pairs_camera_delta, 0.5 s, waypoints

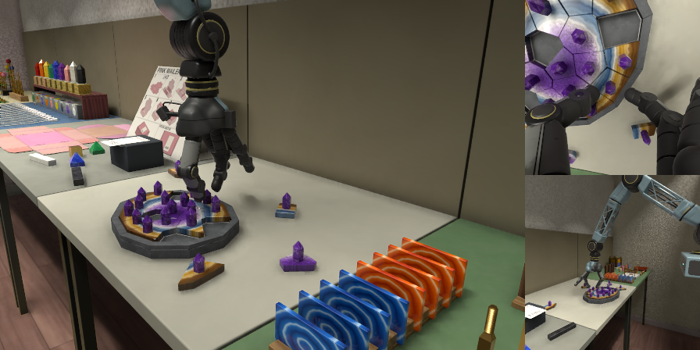R -107 20 814, 1 94 33, 44 -30 85, 35, tips 0 -31 176, 30 116 165, 0 28 178, -30 117 163. Base. Camera 1171, 1 -96 -29

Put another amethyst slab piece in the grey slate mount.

position x=+144 y=-19 z=+14 rotation rx=+0.0 ry=-31.1 rz=-9.3 grip=+1 thumb thumb_x=+0 thumb_y=+0 thumb_z=+0 index index_x=+0 index_y=+9 index_z=-8 middle middle_x=+0 middle_y=+0 middle_z=+0 ring ring_x=+0 ring_y=+7 ring_z=-7 | base forward=+0 left=+0 turn_left=+0.0
